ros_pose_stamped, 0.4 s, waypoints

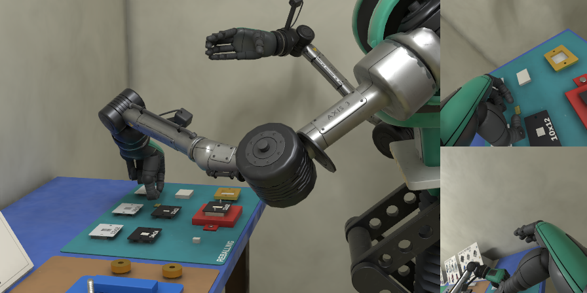R 399 -293 283, 22 97 -14, 97 -19 17, 96, tips 15 -12 123, 21 106 124, 4 106 125, -13 107 122, -28 104 102. L 519 4 21, -10 -3 -99, -3 100 -3, 11, tips 18 -28 106, 18 -66 108, 6 -43 74, -10 -41 66, -21 -39 59. Camera 236 1215 420, 13 -96 -24, -99 -13 -1
right_pose: {position: {x: 0.3992, y: -0.2930, z: 0.2829}, orientation: {x: -0.548, y: -0.521, z: -0.545, w: 0.363}}
right_gripper: {position: 0.0960}
right_thumb: {thumb_x: 0.0149, thumb_y: -0.0120, thumb_z: 0.1231}
right_index: {index_x: 0.0211, index_y: 0.1056, index_z: 0.1242}
right_middle: {middle_x: 0.0039, middle_y: 0.1063, middle_z: 0.1253}
right_ring: {ring_x: -0.0126, ring_y: 0.1067, ring_z: 0.1216}
right_little: {little_x: -0.0281, little_y: 0.1044, little_z: 0.1022}
left_pose: {position: {x: 0.5189, y: 0.0040, z: 0.0209}, orientation: {x: 0.016, y: -0.999, z: 0.016, w: 0.048}}
left_gripper: {position: 0.0115}
left_thumb: {thumb_x: 0.0178, thumb_y: -0.0281, thumb_z: 0.1064}
left_index: {index_x: 0.0177, index_y: -0.0658, index_z: 0.1081}
left_middle: {middle_x: 0.0064, middle_y: -0.0434, middle_z: 0.0739}
left_ring: {ring_x: -0.0096, ring_y: -0.0405, ring_z: 0.0659}
left_little: {little_x: -0.0209, little_y: -0.0392, little_z: 0.0592}

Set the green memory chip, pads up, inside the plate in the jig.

right_pose: {position: {x: 0.3989, y: -0.2928, z: 0.2834}, orientation: {x: -0.548, y: -0.521, z: -0.545, w: 0.363}}
left_pose: {position: {x: 0.5189, y: 0.0040, z: 0.0229}, orientation: {x: -0.052, y: -0.997, z: 0.012, w: 0.053}}
left_gripper: {position: 0.0113}
left_thumb: {thumb_x: 0.0176, thumb_y: -0.0289, thumb_z: 0.1061}
left_index: {index_x: 0.0177, index_y: -0.0660, index_z: 0.1082}
left_middle: {middle_x: 0.0064, middle_y: -0.0434, middle_z: 0.0740}
left_ring: {ring_x: -0.0096, ring_y: -0.0406, ring_z: 0.0660}
left_little: {little_x: -0.0215, little_y: -0.0390, little_z: 0.0597}
